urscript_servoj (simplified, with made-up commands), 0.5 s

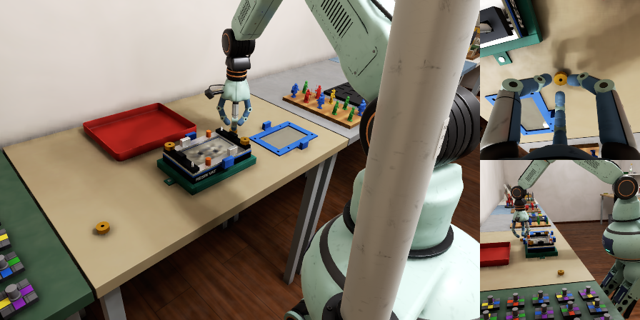R joints 17 43 87 2 42 24, 517 -175 37, -1 -2 -100, 74 -67 1, 28, tips 0 -24 145, 18 11 144, -18 11 145. Torso joints 268. Base. Camera -133 478 509, 57 -61 -55, -69 -72 8
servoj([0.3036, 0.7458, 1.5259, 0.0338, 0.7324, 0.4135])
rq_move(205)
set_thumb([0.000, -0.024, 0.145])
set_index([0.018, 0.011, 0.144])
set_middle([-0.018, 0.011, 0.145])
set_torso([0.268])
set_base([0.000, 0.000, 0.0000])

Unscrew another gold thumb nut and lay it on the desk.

servoj([0.2009, 0.5913, 1.6309, 0.0265, 0.7838, 1.1427])
rq_move(198)
set_thumb([0.000, -0.024, 0.146])
set_index([0.021, 0.012, 0.146])
set_middle([-0.021, 0.012, 0.146])
